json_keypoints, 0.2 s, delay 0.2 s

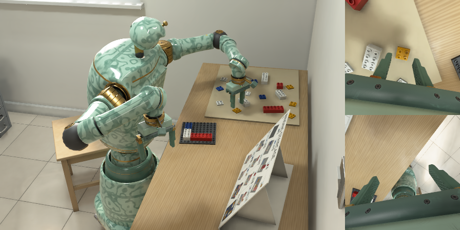R 404 -411 234, 0 0 -100, -55 -83 -1, 110. L 494 245 55, 0 1 -100, -49 -87 -1, 46. Base. Camera 971 -1417 1144, -37 74 -56, 91 42 -5
{"right": {"points": [403.4, -411.1, 353.7, 439.8, -356.4, 234.1, 368.1, -464.8, 233.2]}, "left": {"points": [494.6, 243.7, 175.0, 477.8, 215.8, 54.8, 510.6, 273.5, 55.2]}, "base": [0.0, 0.0, 0.000]}

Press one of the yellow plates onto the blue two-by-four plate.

{"right": {"points": [403.3, -411.1, 353.6, 439.8, -356.3, 234.1, 368.1, -464.7, 233.2]}, "left": {"points": [495.0, 243.2, 155.6, 478.3, 215.4, 35.4, 511.0, 273.2, 35.9]}, "base": [0.2, 0.2, 0.000]}
